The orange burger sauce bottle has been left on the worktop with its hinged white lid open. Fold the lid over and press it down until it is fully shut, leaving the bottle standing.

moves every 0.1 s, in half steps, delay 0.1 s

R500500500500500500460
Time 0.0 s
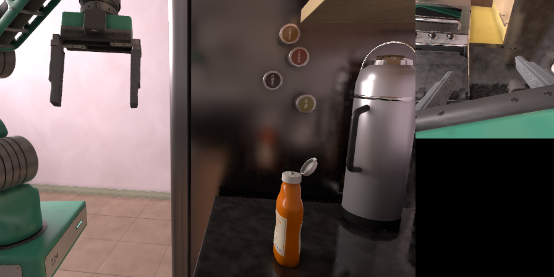C512 R459515372506590457598502519110e384494414

R511502505506504497460
R530502515515508495460
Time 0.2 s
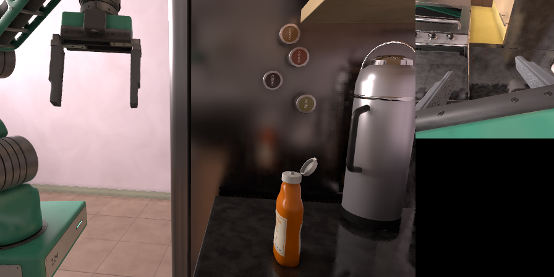C512 R459515372506590457598502519110e384494414

R552504527524514492500
R566508535528516491500
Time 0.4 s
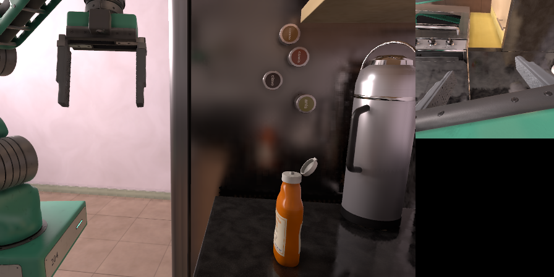C512 R463515374506593463599500515105e385492413

R575508537529518486460
R579510539532518483460
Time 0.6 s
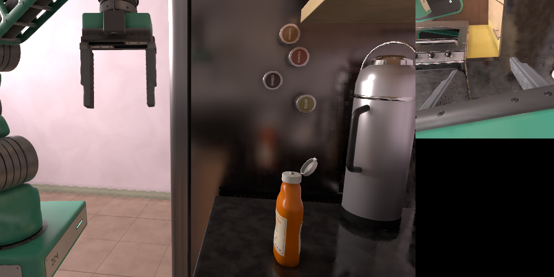C512 R470516378507596472600496509087e388490412

R585510538530520479460
R590512541528520477460
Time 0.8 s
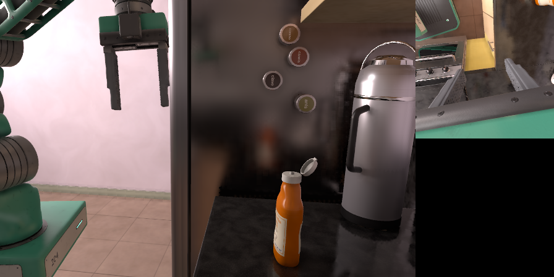C512 R478517382510598483599490501069e391487411

R595516540522522474460
R597520537516522471460
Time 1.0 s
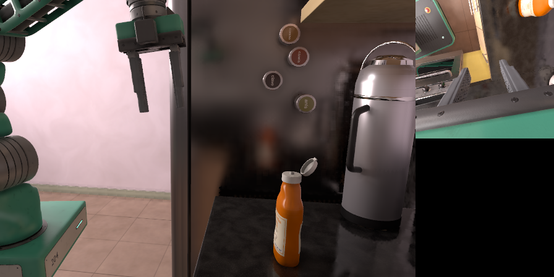C512 R487518386517598491598483492051e392485411

R600520537513524468460e506500503
R603522537509524467463e506504505
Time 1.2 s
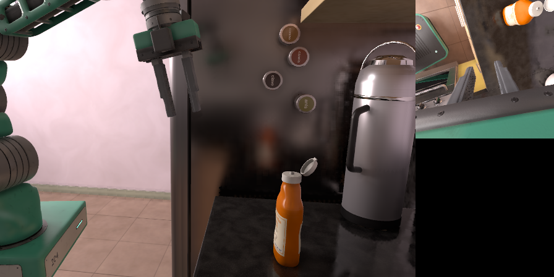C512 R497520390525597494595474483033e394484411

R603524537502526469500e510506507
R600528534496526469500
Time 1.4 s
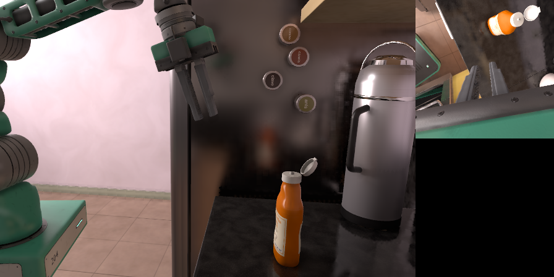C512 R507523393534594495590465474015e395484411

R596526532489528471500
R590526530485528472500
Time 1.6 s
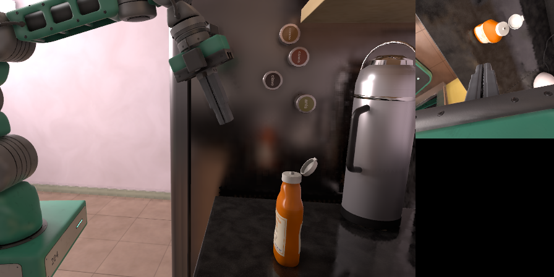C512 R517526397542590490584457467000e397485412

R586526529481528474500
R580524526479528475500
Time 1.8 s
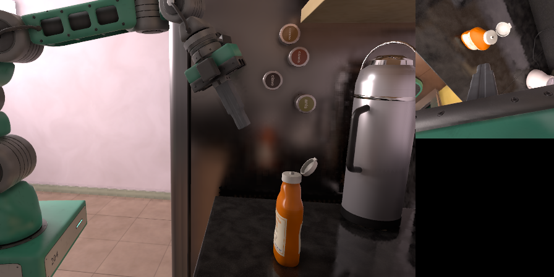C512 R526528400549585481576448461000e402485413

R576522527479526475500
R572522529477526475500
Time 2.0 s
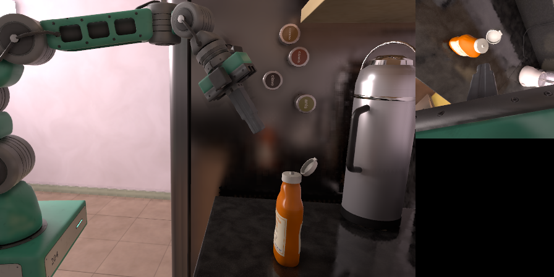C512 R533530403553579470567439458000e407486416

R569522526477526475500
R566520526477526475500
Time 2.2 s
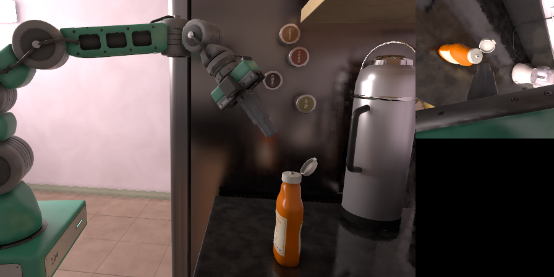C512 R540533405556572460558431457000e414489420

R560518524480522478500
R549516521482518481500
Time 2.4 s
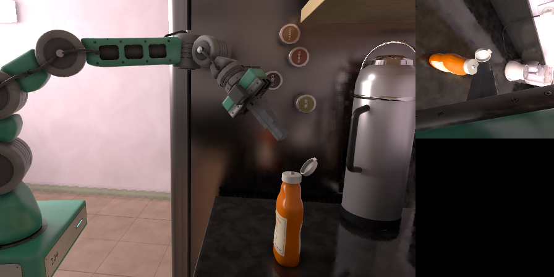C512 R547535408557564450549424458000e422492426

R529510513488512486500
R513504507
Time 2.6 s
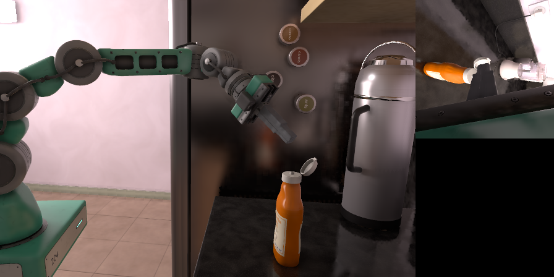C512 R551536410558558443542419459000e429497430

hold
hold
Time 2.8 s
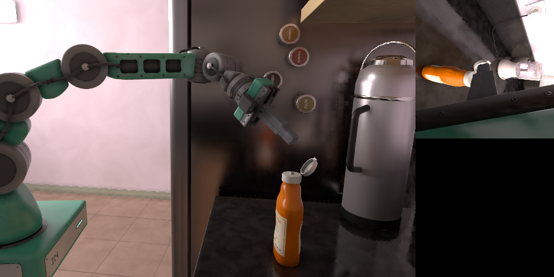C512 R552537411558556441540417460000e431499432

hold
R524518498
R547534497
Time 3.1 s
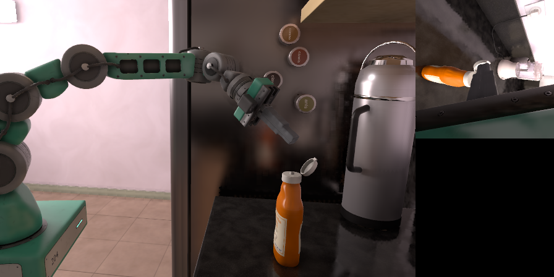C512 R552537411558556441540417460000e431499432

R559550490
R550550481
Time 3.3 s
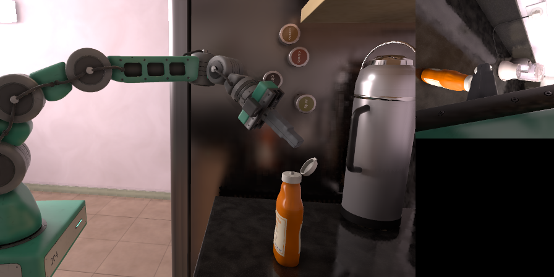C512 R556540410558557441540418460000e435502433

R534540466
R524528462
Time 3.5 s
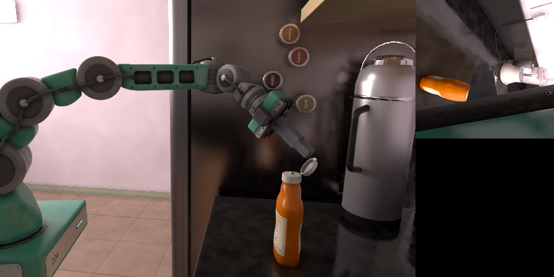C512 R562545409558557441540418460000e440506434

R508508471
R494488486
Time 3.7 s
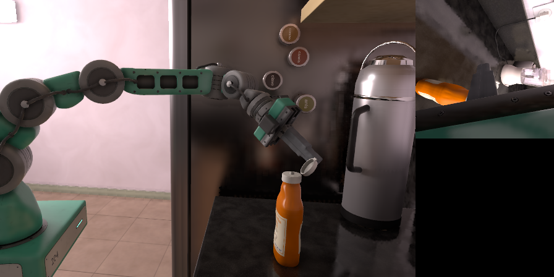C512 R565548405558557441540418460000e441507432

R486476495
R483474498
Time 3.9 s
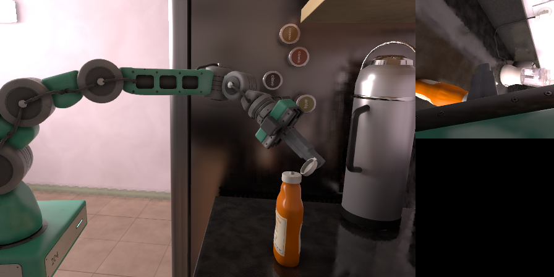C512 R564547403558556441540417460000e440506431

R480476498
R476478496
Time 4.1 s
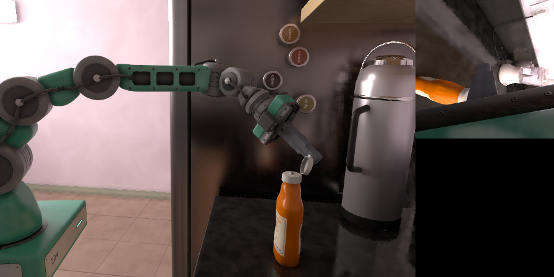C512 R563545403558556442540417460000e439505431

R470484494e471482492
R467490491e469484490
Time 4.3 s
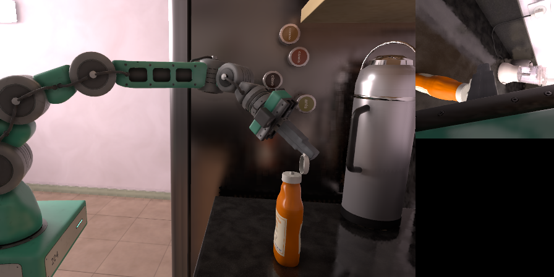C512 R560543402558556442540417460000e436503430

R464496491
R464500491
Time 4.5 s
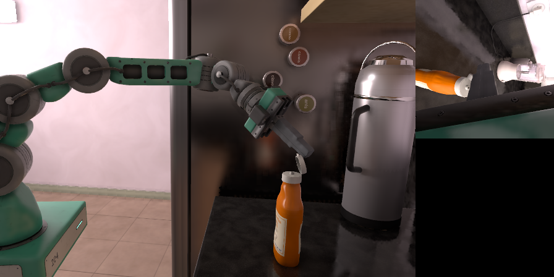C512 R557542402559556442540417460000e433501429

R466506493
R467510491
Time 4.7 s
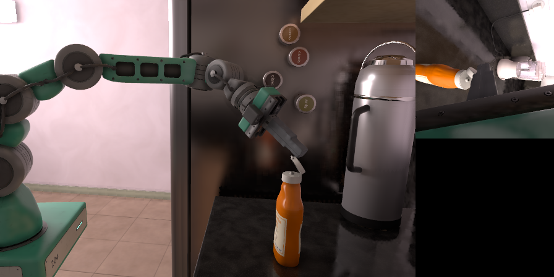C512 R553541401559556442540417460000e429499428

R469512492
R472516495
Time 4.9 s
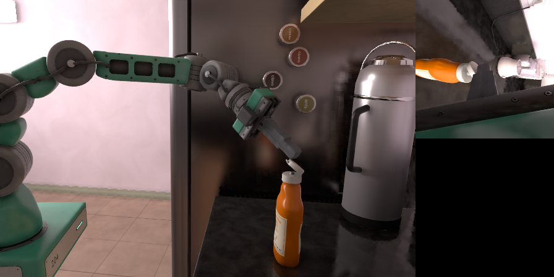C512 R550542400559556442540417460000e426497427

R483522498
R497526497
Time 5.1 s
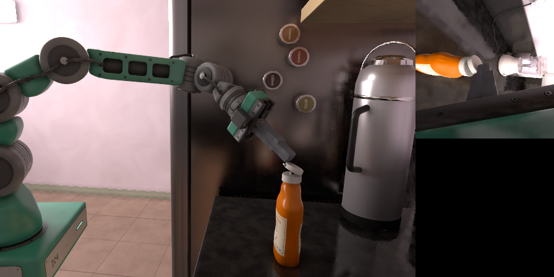C512 R547544399559556442540417460000e423496426

R503532497
R503534497
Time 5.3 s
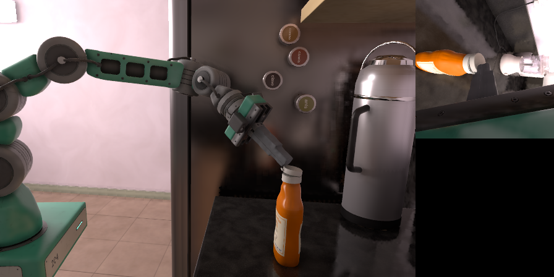C512 R546546399559556442540417460000e423496425

R499538499
R501548499
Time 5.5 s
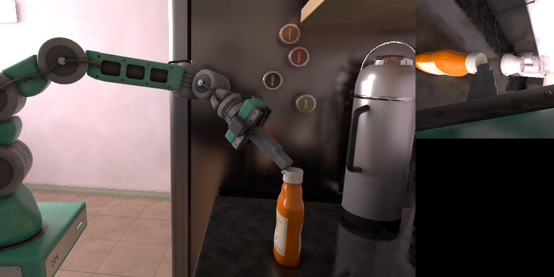C512 R546548399559555441539417460000e423496425

R503554497
R503560497
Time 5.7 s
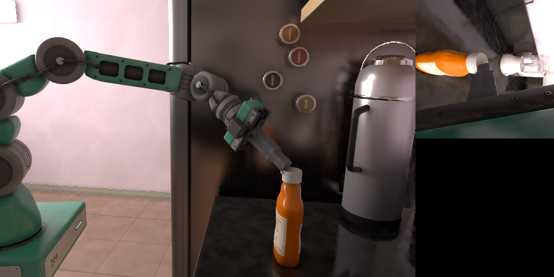C512 R546548399560554441537416460000e422496425

hold
hold
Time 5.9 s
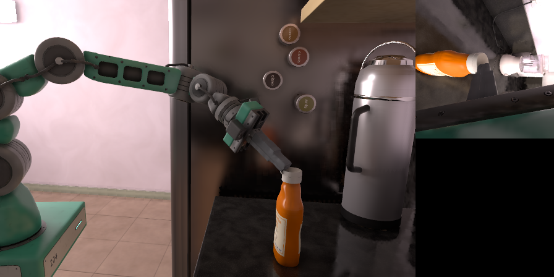C512 R546548399561553441536415461000e422496425

hold
R506516497
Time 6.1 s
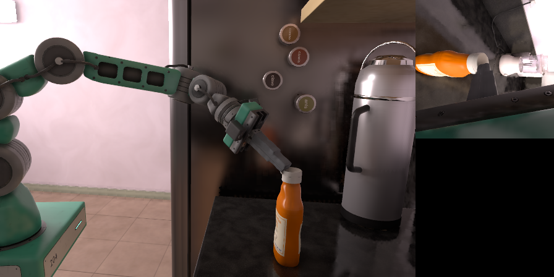C512 R546549399561552441535415461000e422497425

R504478498502500513540
R493450502503500508540
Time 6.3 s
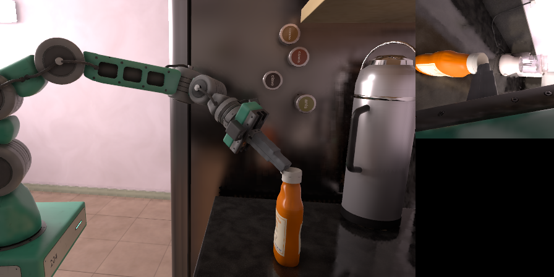C512 R546548399561553441536415461000e422497425

R476430508503500503540
R448432517501500501540
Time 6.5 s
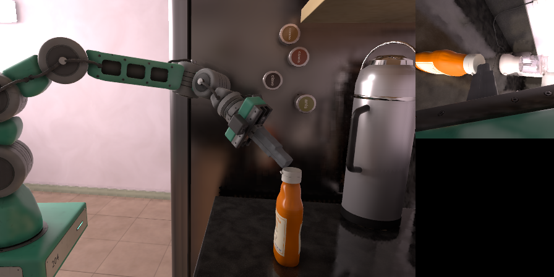C512 R546545399559555441539417461000e422496425

R434446520500500503540
R430462522501500501540
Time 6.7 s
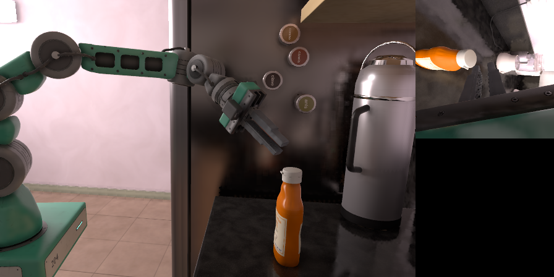C512 R541537401559556441539417460018e418493425

R440474517500500500540
R464490510500500500540
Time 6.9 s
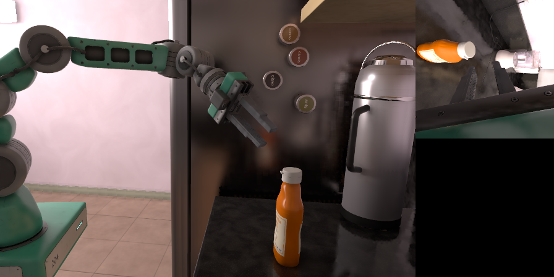C512 R534533403559556442540417460036e412490424

R487498505499502501535
hold
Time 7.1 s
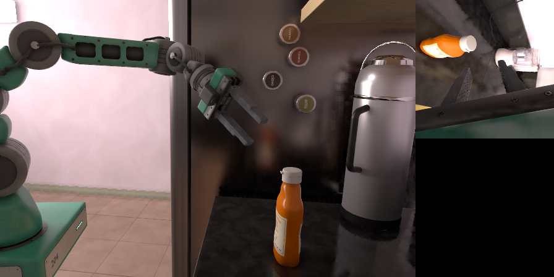C512 R530531404559556442539417461054e409489423

hold
hold
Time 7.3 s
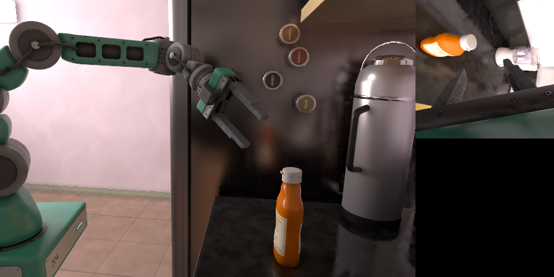C512 R530531404558556441540417461072e409489423

R499500499
hold
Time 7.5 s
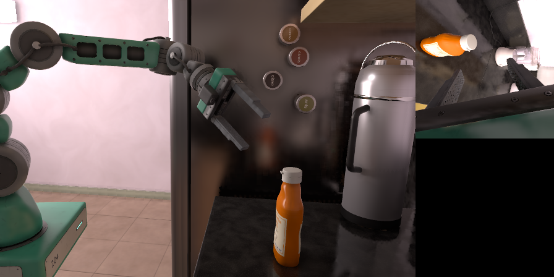C512 R530531404558556441540417460080e409489423

hold
hold
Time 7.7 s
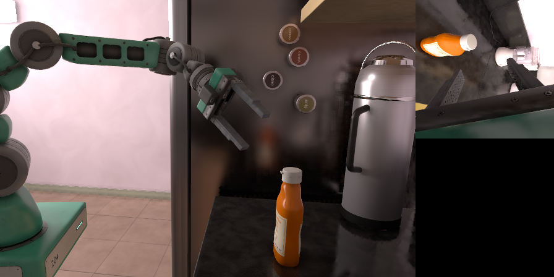C512 R530531404558556441540417460080e409489423

hold
hold
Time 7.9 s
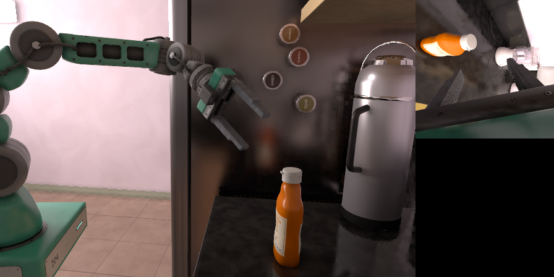C512 R530531404558556441540417460080e409489423

hold
hold
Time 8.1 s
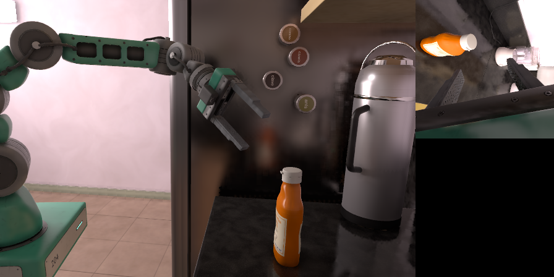C512 R530531404558556441540417460080e409489423

done
